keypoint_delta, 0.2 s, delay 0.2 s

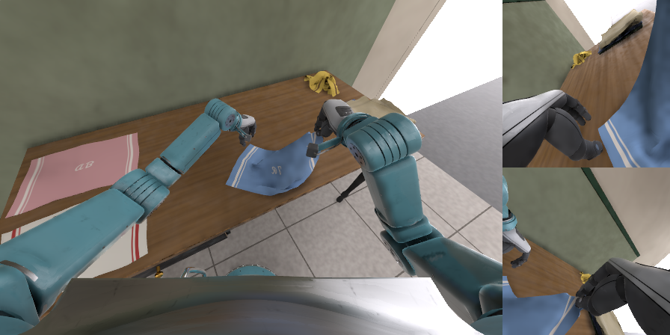R 188 317 351, 3 91 42, 6 -42 91, 0, tips 15 38 124, 22 49 125, 4 46 124. L -14 484 479, 3 100 5, -48 6 -87, 42, tips 15 -18 124, 21 -75 125, 4 -76 125. Base. Head 0 55. Camera 1368, 0 82 57, 100 0 0

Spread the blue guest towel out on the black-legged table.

R500500500t505538479i496474485m501490493 L517531508492498496499501493t500500500i500500500m500500500
